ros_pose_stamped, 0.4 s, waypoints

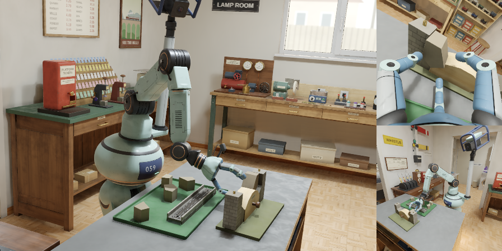R 597 -42 93, 86 38 -35, 37 -92 -10, 75, tips 0 -46 147, 39 23 147, -39 23 146. Base. Camera 1341 -1247 615, -63 75 -22, 76 65 6
pose: {position: {x: 0.5970, y: -0.0422, z: 0.0926}, orientation: {x: -0.811, y: -0.128, z: -0.551, w: 0.148}}
gripper: {position: 0.0746}
thumb: {thumb_x: 0.0000, thumb_y: -0.0459, thumb_z: 0.1466}
index: {index_x: 0.0389, index_y: 0.0226, index_z: 0.1466}
middle: {middle_x: -0.0390, middle_y: 0.0226, middle_z: 0.1464}
base: {forward: 0.0000, left: 0.0000, turn_left: 0.000}

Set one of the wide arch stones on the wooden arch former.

pose: {position: {x: 0.6148, y: -0.0620, z: 0.0909}, orientation: {x: -0.838, y: -0.129, z: -0.511, w: 0.144}}
gripper: {position: 0.0753}
thumb: {thumb_x: 0.0000, thumb_y: -0.0461, thumb_z: 0.1466}
index: {index_x: 0.0392, index_y: 0.0227, index_z: 0.1466}
middle: {middle_x: -0.0397, middle_y: 0.0227, middle_z: 0.1464}
base: {forward: -0.0001, left: -0.0002, turn_left: 0.000}
